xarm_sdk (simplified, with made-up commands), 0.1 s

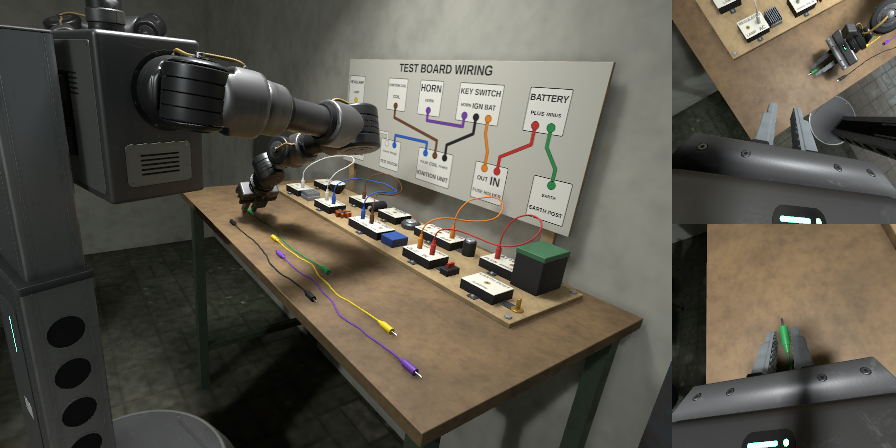R 464 116 17, 20 66 -72, 96 -29 0, 20. L 467 348 274, 26 -46 -85, -87 -50 0, 21. Base. Camera -312 -886 415, 72 61 -33, 66 -75 6
right.set_servo_cartesian([463.6, 115.7, 17.0, 179.9, -43.8, 73.3])
right.set_gripper_position(154)
left.set_servo_cartesian([466.5, 348.5, 274.2, -179.9, -32.1, -60.3])
left.set_gripper_position(159)
base.move(0.0, 0.0, 0.0)

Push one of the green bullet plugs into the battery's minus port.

right.set_servo_cartesian([463.7, 115.7, 17.1, 179.9, -43.8, 73.8])
right.set_gripper_position(0)
left.set_servo_cartesian([466.6, 348.4, 274.1, -179.9, -32.1, -60.3])
